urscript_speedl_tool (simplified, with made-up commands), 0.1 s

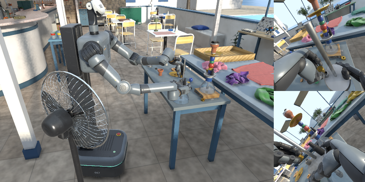R 346 645 1370, 0 9 100, 99 12 -1, 79, tips 17 -3 124, 29 100 124, 6 85 124, -16 87 121. L 338 580 1416, 15 98 -13, -72 2 -69, 18, tips 16 -30 123, 25 -65 125, 6 -65 125, -14 -43 56. Base. Camera 1492, -1 45 89, 100 1 0

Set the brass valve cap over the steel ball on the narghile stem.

right: speedl(in_tool([0.000, 0.000, 0.000, 0.00, 0.00, 0.00]), a=5)
right: rq_move(85)
right: set_thumb([0.000, 0.000, 0.000])
right: set_index([0.010, 0.011, 0.000])
right: set_middle([0.000, 0.000, 0.000])
right: set_ring([0.000, 0.000, 0.000])
left: speedl(in_tool([0.007, 0.010, 0.043, 0.06, -0.07, 0.01]), a=5)
left: rq_move(245)
left: set_thumb([0.000, 0.000, 0.000])
left: set_index([0.000, 0.000, 0.000])
left: set_middle([0.000, 0.000, 0.000])
left: set_ring([0.000, 0.000, 0.000])
set_base([0.000, 0.000, 0.00])
